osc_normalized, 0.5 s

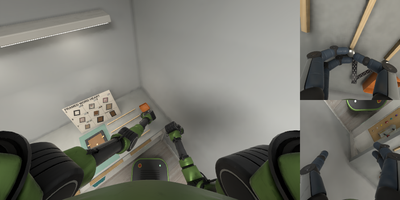R 368 -219 110, 9 2 -100, -6 100 2, 111, tips 0 -65 146, 12 64 147, -12 63 146. L 532 46 10, 0 0 -100, 64 77 0, 5, tips 0 16 128, 12 -11 130, -12 -1 129. Base. Head 0 55. Camera 105 -1 1018, 57 0 -82, 0 -100 0

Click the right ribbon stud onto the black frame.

[0.000, 0.000, 0.000, 0.000, 0.000, 0.000, -0.76, 0.000, 0.000, 0.000, 0.000, 0.000, 0.000, 0.000, 0.000, 0.000, 0.006, -0.002, 0.005, 0.000, 0.000, 0.000, 0.97, 0.000, 0.018, 0.015, 0.000, -0.019, 0.013, 0.000, -0.016, 0.017, 0.000, 0.000, 0.000, 0.000, 0.000]
